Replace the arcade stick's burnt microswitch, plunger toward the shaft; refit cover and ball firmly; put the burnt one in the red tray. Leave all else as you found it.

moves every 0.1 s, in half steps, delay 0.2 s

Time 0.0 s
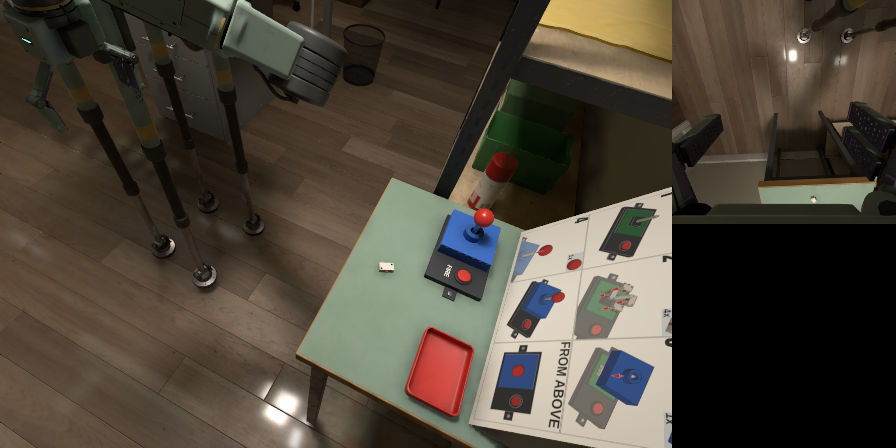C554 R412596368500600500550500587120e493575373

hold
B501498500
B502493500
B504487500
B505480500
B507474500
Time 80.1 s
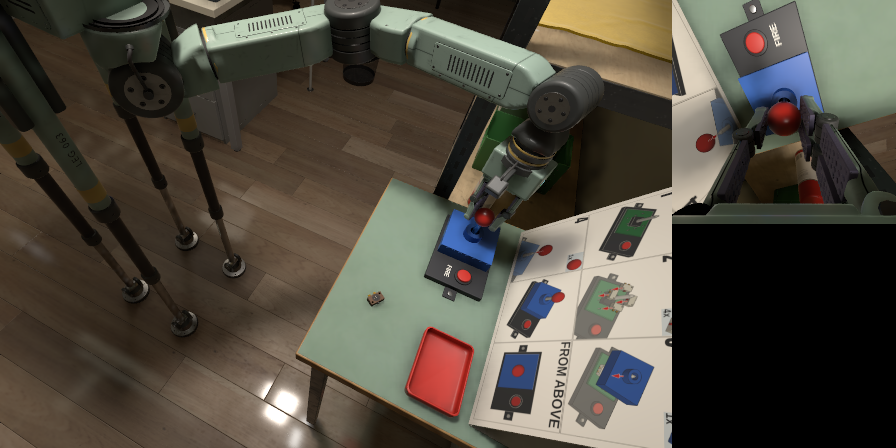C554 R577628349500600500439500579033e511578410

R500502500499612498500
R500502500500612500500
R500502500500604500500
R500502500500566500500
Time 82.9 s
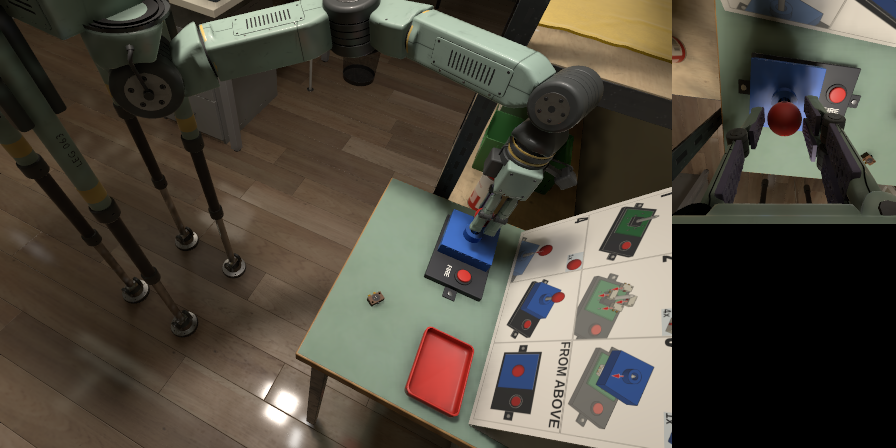C554 R577628350500600500477500403042e510574410

R500498500498382501500
R500498500498382501500
R501500502500382500500
R500502500501382502500
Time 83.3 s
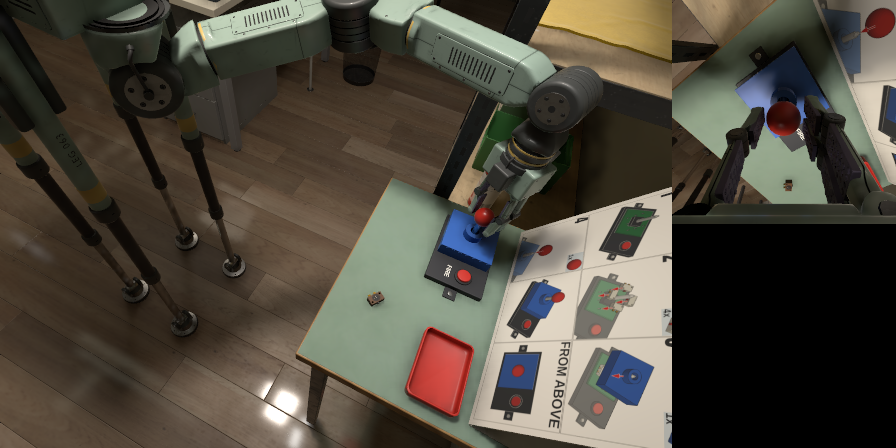C554 R577628349500600500558500418042e510572410

R500500500500384500500
R500498500500408500500
R500498500500432500500
R500500500500464500500
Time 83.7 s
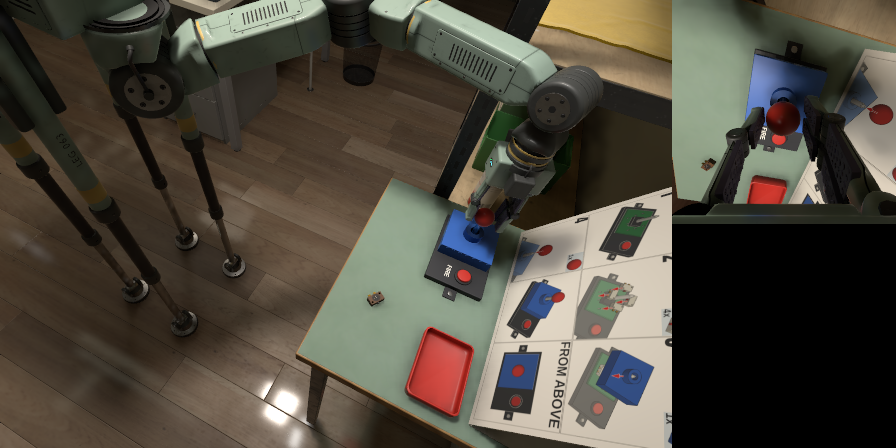C554 R577628350500600500599500487042e509569410

hold
R500500500
hold
R500500500500502500460
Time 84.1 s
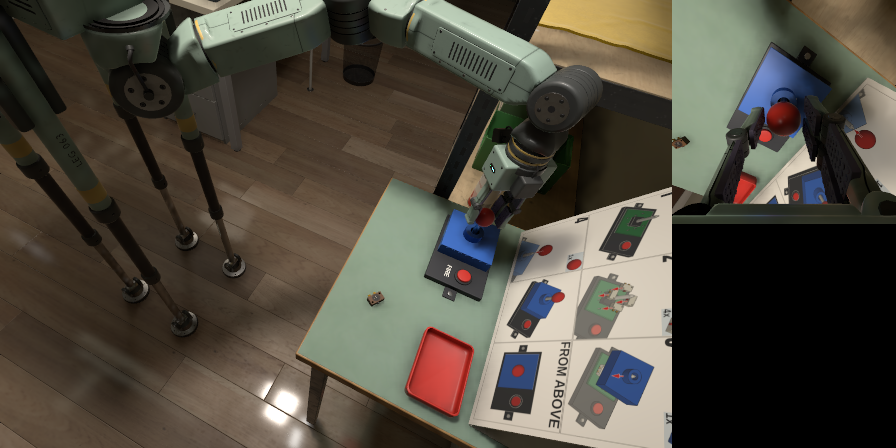C554 R577628350500600500600500510042e509568410

R500500500500510500460
R500500500500524500460
R500500500500560500462
R501500502500592500500
R503502500500610500500
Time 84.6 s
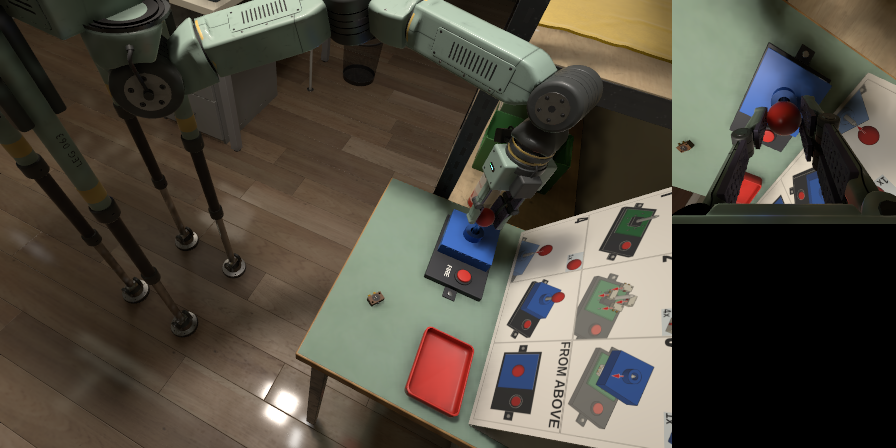C554 R577628349500600500600500502034e509568410

R503502500500614500500
R503502500499616498500
R503502500499616498500
R503502500499614498500
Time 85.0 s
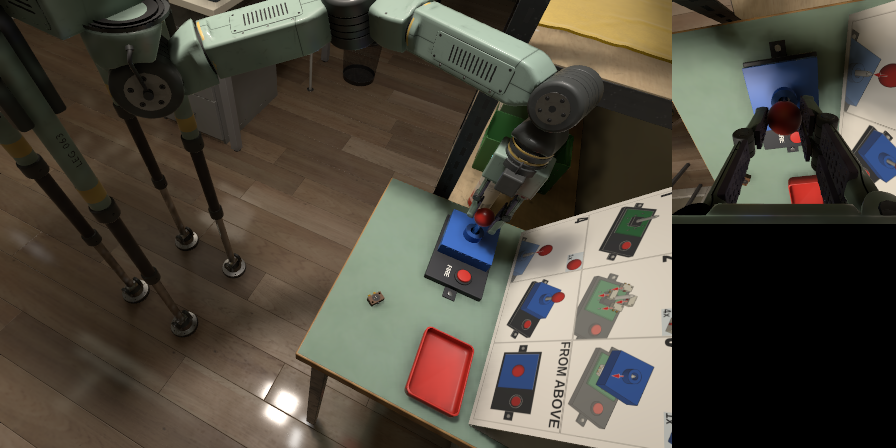C554 R577628349500600500576500435033e510571410

R503502500499614498500
R502502499499616498500
R502502499499618498500
R502502499499614498500
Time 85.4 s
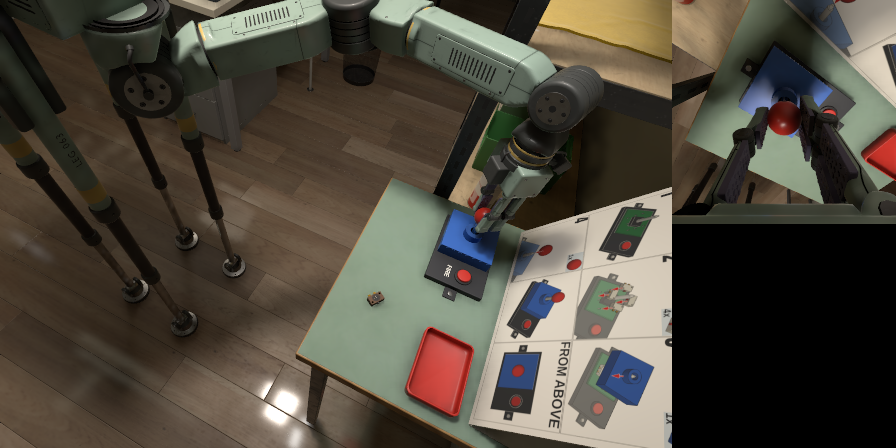C554 R577628350499600500504500400033e510573410

R502502499499616498500
R502502499499616498500
R502502499500614500500
R500502497500618500500
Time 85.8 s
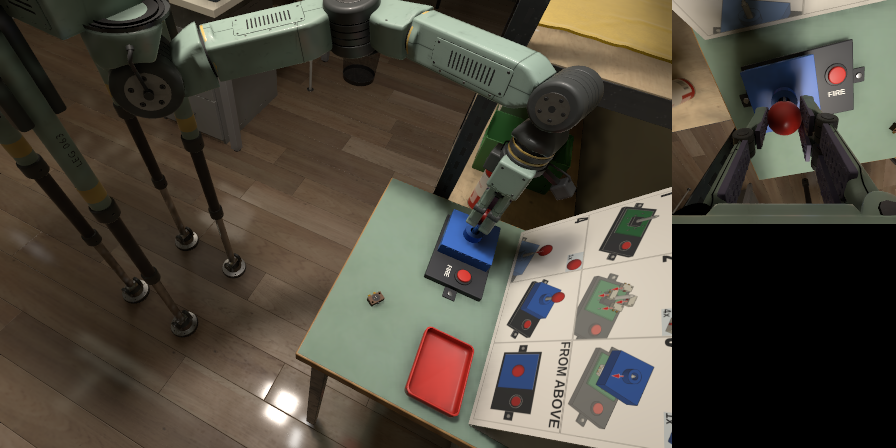C554 R577628350500600500429500430033e511575410

R499502498500616500500
R499502498498618501500
R499502498498614501500
R499502498500614500500
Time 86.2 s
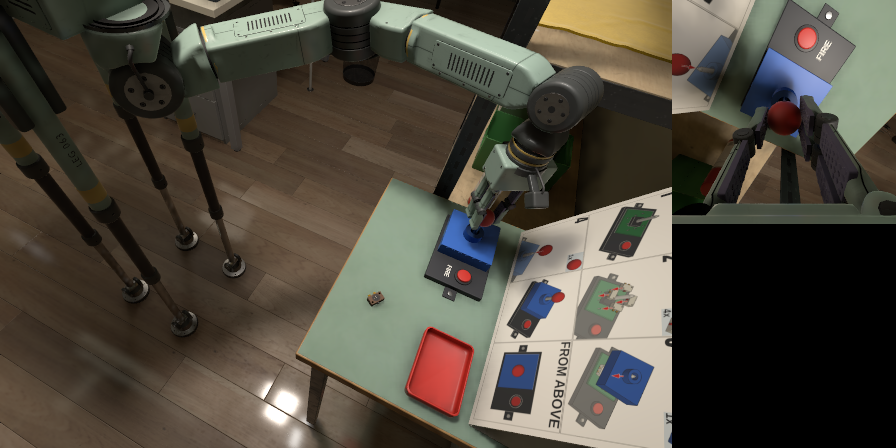C554 R577628350500600500400500506033e511577410

R499502498500616500500
R497502500500618500500
R498502501500616500500
R498502501500614500500
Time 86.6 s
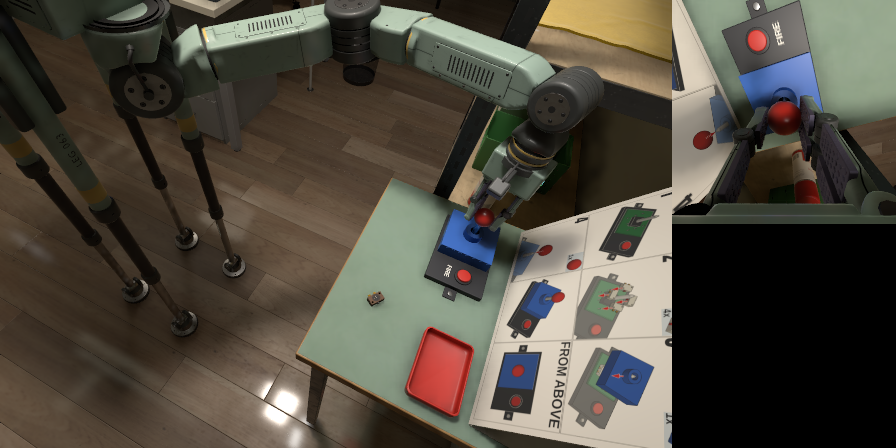C554 R577628349500600500436500577033e511578410

R498502501500606500500
R498502501500568500500
R498502501500526500500
hold
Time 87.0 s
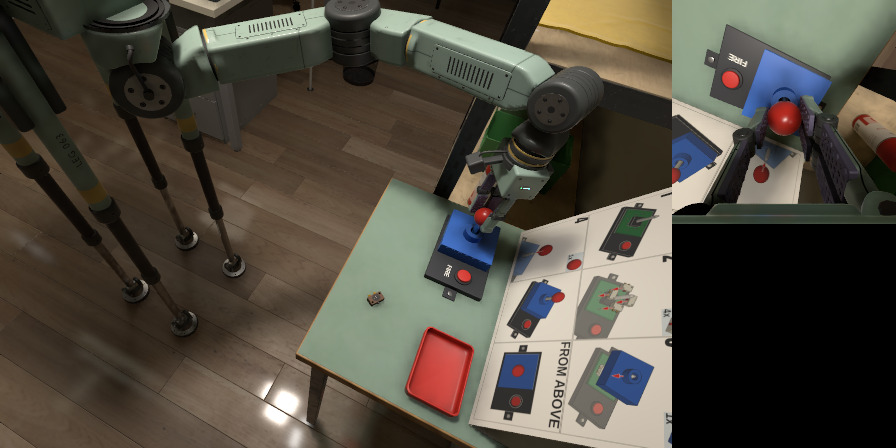C554 R577628349500600500512500599033e511579410

hold
R498502501498492501510
R498502501498478501509
R500502500500440500500
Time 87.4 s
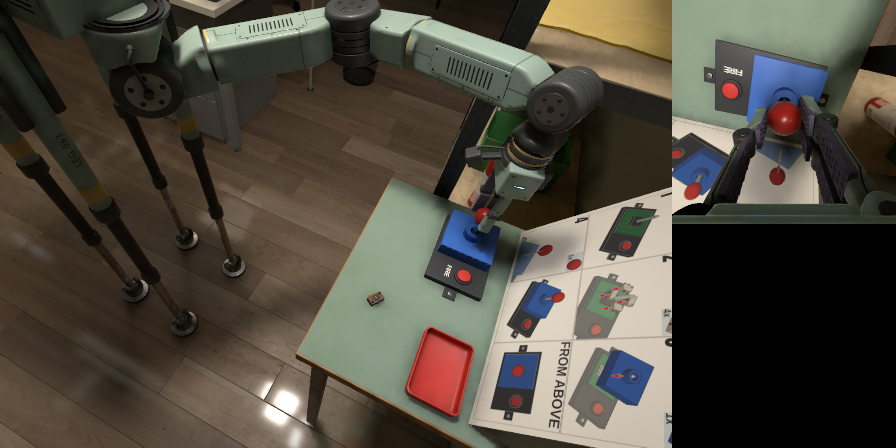C554 R577628349500600500524500597033e511579411

R501500502500402500500
R500500500500382500500
R501500502501376502500
R502500499501380502500
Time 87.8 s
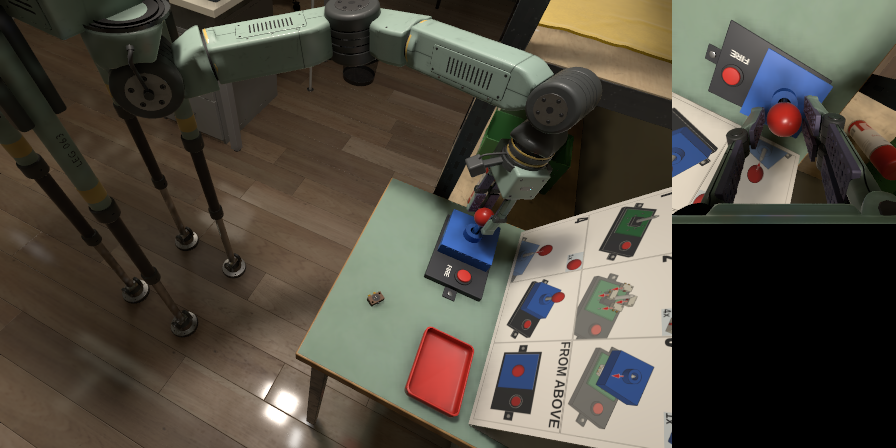C554 R577628349500600500485500599042e511579411

R502500499500380500500
R500498500500378500500e498502504
R500498500500380500500
R500500500500380500500
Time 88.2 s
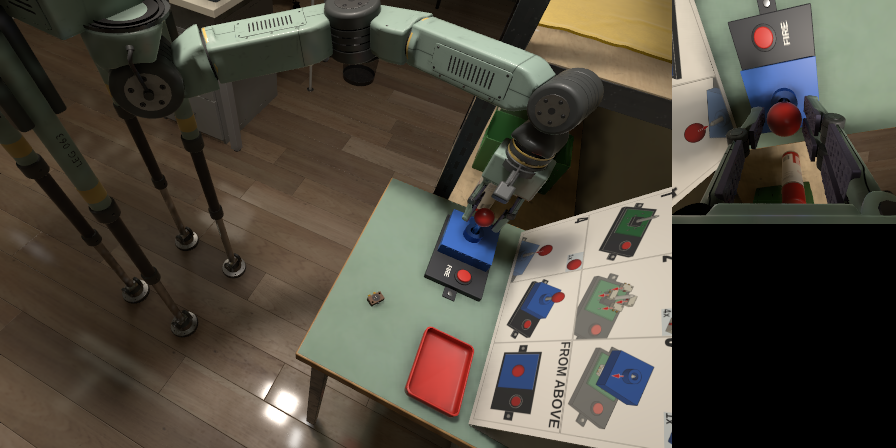C554 R577629349500600500414500551042e511577410

R500500500500382500500
R500498500500380500500
R500500500500378500500
R500500500500378500500
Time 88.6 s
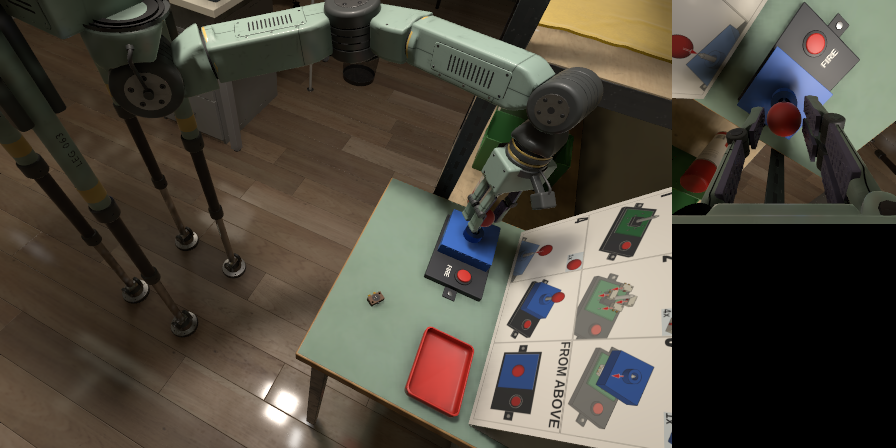C554 R577628349500600500405500469042e511577411

R500500500498378501500
R500500500498378501500
R501500502500378500500
R500500500501380502500
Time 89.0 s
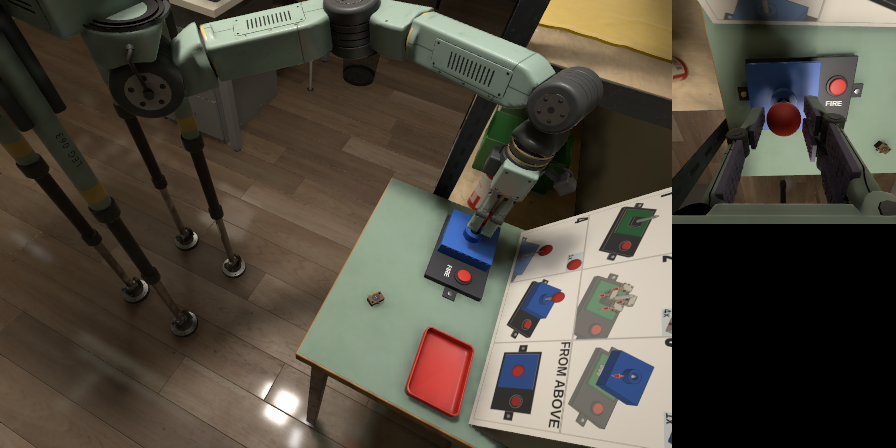C554 R577628349500600500463500407042e511575411

R500498500501380502500
R500500500500380500500
R500500500500378500500
R500500500500378500500
